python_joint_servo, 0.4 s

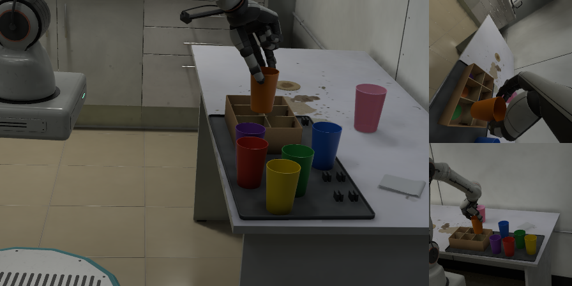R joints 2 10 118 53 38 -143, 641 86 209, 44 -14 -89, 29 96 0, 63, tips 22 24 176, 34 108 178, 9 109 178, -14 61 80, -31 60 72. Torso joints 472. Camera 452 -1637 739, 4 92 -39, 100 -2 6
arm.servo_j([0.028, 0.174, 2.059, 0.925, 0.666, -2.495])
arm.gripper.move(0.063)
arm.move_thumb(0.022, 0.024, 0.176)
arm.move_index(0.034, 0.108, 0.178)
arm.move_middle(0.009, 0.109, 0.178)
arm.move_ring(-0.014, 0.061, 0.080)
arm.move_little(-0.031, 0.060, 0.072)
torso.move(0.472)

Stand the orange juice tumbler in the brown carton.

arm.servo_j([-0.095, 0.145, 2.125, 1.007, 0.604, -2.499])
arm.gripper.move(0.048)
arm.move_thumb(0.022, 0.033, 0.175)
arm.move_index(0.033, 0.104, 0.178)
arm.move_middle(0.009, 0.103, 0.177)
arm.move_little(-0.031, 0.060, 0.073)
